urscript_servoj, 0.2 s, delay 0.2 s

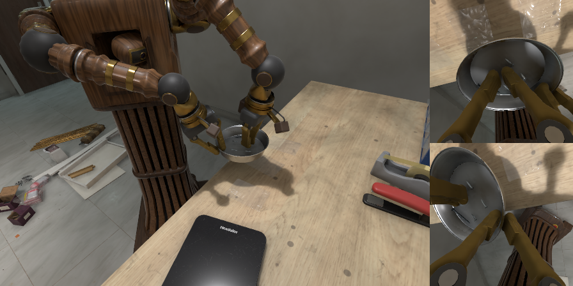R joints 92 -19 70 59 114 49 -121, 418 255 96, -7 43 -90, 17 -88 -43, 4. L joints 123 -10 -34 104 53 -52 -16, 411 342 100, -15 -14 -98, 69 -72 0, 4. Torso joints 454. Camera 916 208 499, -79 6 -61, 12 99 -6
servoj([1.6064, -0.3353, 1.2151, 1.0333, 1.9957, 0.8633, -2.1059]) # right
rq_move(245) # right
servoj([2.1462, -0.1702, -0.5953, 1.8201, 0.9264, -0.9061, -0.2726]) # left
rq_move(245) # left
set_torso([0.454])

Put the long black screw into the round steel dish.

servoj([1.6064, -0.3329, 1.2162, 1.0364, 1.9958, 0.8607, -2.1061]) # right
rq_move(255) # right
servoj([2.1576, -0.1776, -0.5994, 1.8266, 0.9181, -0.9172, -0.2664]) # left
rq_move(199) # left
